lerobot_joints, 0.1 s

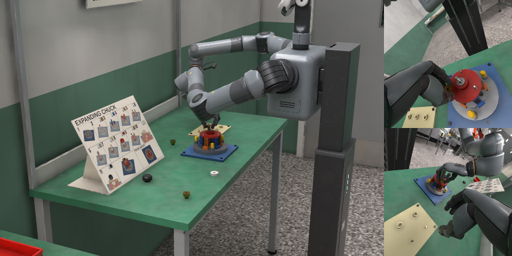R joints 81 58 -84 65 137 -82 -94, 609 -239 172, 0 0 -100, -35 94 0, 40, tips 17 18 124, 26 75 125, 6 75 125, -13 40 66. L joints 58 16 -50 79 94 -101 -84, 467 -68 115, -3 0 -100, 90 44 -2, 16, tips 16 -32 123, 25 -64 125, 6 -65 124, -14 -43 56. Torso joints 696. Base. Camera -497 1934 813, 44 -84 -31, -89 -46 0
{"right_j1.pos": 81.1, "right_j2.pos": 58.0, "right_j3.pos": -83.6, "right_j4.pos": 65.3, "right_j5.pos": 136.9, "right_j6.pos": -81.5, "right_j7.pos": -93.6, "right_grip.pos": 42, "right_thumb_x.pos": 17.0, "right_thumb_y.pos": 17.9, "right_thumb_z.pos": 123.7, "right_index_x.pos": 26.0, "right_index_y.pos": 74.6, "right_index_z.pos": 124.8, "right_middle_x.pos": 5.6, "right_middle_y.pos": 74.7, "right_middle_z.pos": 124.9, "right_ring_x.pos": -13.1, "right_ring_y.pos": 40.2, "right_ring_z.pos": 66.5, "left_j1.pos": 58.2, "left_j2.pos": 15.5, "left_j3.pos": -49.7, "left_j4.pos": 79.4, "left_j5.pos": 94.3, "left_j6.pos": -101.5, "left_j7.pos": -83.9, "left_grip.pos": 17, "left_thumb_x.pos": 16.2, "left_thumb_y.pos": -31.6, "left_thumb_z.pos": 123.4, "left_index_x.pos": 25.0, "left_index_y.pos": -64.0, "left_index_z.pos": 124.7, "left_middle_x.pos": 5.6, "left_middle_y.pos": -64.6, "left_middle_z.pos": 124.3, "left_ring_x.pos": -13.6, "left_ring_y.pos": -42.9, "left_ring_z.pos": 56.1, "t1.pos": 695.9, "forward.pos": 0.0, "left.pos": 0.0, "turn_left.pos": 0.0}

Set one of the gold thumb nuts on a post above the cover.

{"right_j1.pos": 81.1, "right_j2.pos": 57.8, "right_j3.pos": -83.5, "right_j4.pos": 65.0, "right_j5.pos": 136.9, "right_j6.pos": -81.6, "right_j7.pos": -93.7, "right_grip.pos": 42, "right_thumb_x.pos": 17.1, "right_thumb_y.pos": 18.0, "right_thumb_z.pos": 123.8, "right_index_x.pos": 25.7, "right_index_y.pos": 74.8, "right_index_z.pos": 124.8, "right_middle_x.pos": 5.6, "right_middle_y.pos": 74.7, "right_middle_z.pos": 124.8, "right_ring_x.pos": -13.3, "right_ring_y.pos": 39.9, "right_ring_z.pos": 66.2, "left_j1.pos": 58.1, "left_j2.pos": 15.5, "left_j3.pos": -49.8, "left_j4.pos": 79.3, "left_j5.pos": 94.1, "left_j6.pos": -101.3, "left_j7.pos": -83.9, "left_grip.pos": 15, "left_thumb_x.pos": 16.2, "left_thumb_y.pos": -31.5, "left_thumb_z.pos": 123.4, "left_index_x.pos": 25.0, "left_index_y.pos": -64.1, "left_index_z.pos": 124.8, "left_middle_x.pos": 5.6, "left_middle_y.pos": -64.7, "left_middle_z.pos": 124.4, "left_ring_x.pos": -13.5, "left_ring_y.pos": -42.9, "left_ring_z.pos": 56.0, "t1.pos": 695.9, "forward.pos": 0.1, "left.pos": 0.0, "turn_left.pos": 0.0}
